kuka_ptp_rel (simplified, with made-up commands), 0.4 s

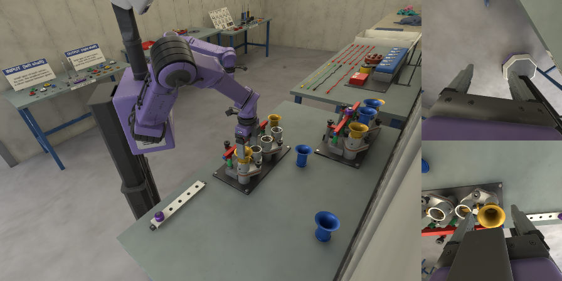R joints 158 29 18 127 -31 -57 103, 403 -217 201, 0 0 -100, -71 -70 0, 84. L joints 140 67 30 107 78 88 -13, 467 381 169, 0 0 -100, -27 -96 0, 78. Torso joints 811. Base. Camera 211 -919 781, 6 81 -59, 98 -15 -10

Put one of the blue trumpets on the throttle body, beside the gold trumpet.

R: PTP_REL {A1 -5.92, A2 8.20, A3 -5.65, A4 -14.37, A5 -1.69, A6 -5.52, A7 -10.80}
R: GRIP(89.7)
L: PTP_REL {A1 0.28, A2 0.41, A3 -0.22, A4 0.18, A5 -0.25, A6 0.08, A7 -0.13}
